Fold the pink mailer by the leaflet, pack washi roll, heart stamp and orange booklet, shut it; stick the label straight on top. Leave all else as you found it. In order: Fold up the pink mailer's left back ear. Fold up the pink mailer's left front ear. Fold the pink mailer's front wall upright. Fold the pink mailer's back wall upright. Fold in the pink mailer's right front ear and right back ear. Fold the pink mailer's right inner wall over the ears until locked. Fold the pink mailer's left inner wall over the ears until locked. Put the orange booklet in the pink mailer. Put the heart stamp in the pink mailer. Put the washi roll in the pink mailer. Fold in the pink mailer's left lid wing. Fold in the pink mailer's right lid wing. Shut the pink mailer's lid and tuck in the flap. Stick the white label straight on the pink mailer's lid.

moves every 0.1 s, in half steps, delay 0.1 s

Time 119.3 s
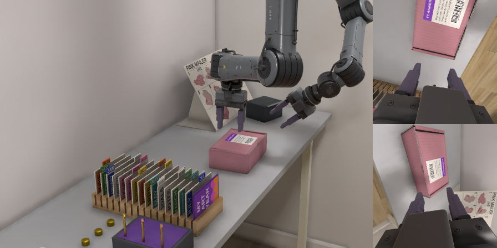C520 R574656676429564530441423525050e648571711 L531655653497600502592503460060e555583572

hold
L503502503499500498460
L522510524499500498460
L539520545500502500460
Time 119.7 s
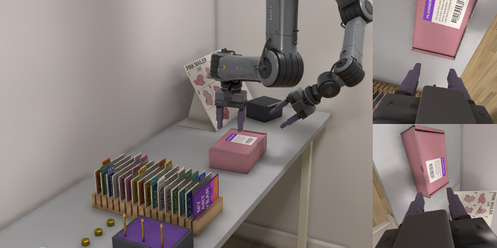C520 R574656676429564530441423525050e648571711 L532655654498600501592502461060e556584573

L546522553501504502500
L545522551500504500500
L547524552500504500500
L547524555
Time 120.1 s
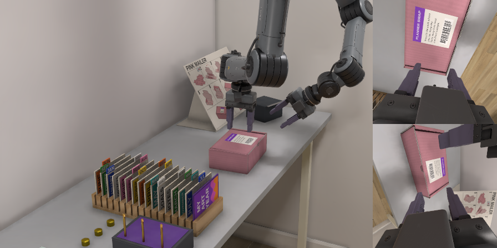C520 R574656676429564530441423525050e648571710 L543661667497600501591503458053e546585582

L540530552502502499460
L535538549502502499461
L527548543
L518552532
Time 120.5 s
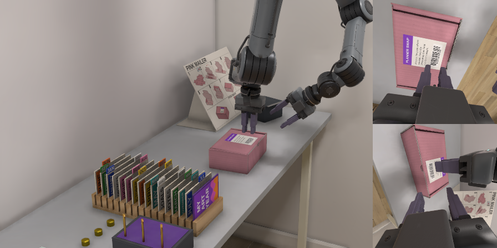C520 R574656676429564530441423525050e648571710 L551669677497600501590503457014e542586594

L508540516
L501522504
L500514500
L502514499
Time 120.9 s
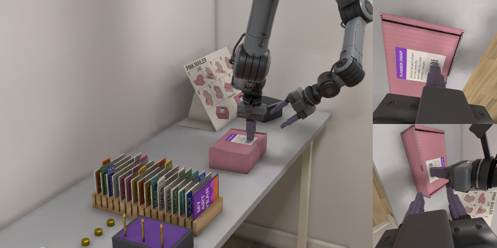C520 R574656676429564530441423525050e648571710 L552676680497600501590503457000e541586598

hold
hold
L500474500
L496444498500500500540
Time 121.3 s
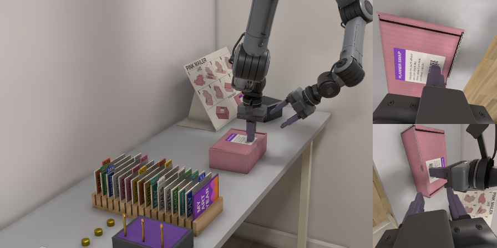C520 R574656676429564530441423525050e648571710 L552676680497600501590503456000e540586599

L488432482500500500540
L476436461500500500540
L469452443500500500540
L467466431498500501540
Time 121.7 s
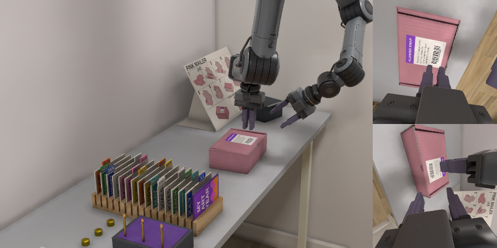C520 R574656676429564530441423525050e648571711 L548661672498600502590503457027e546586586

L468474426498500501532
L468480426
L466482424
L470484429
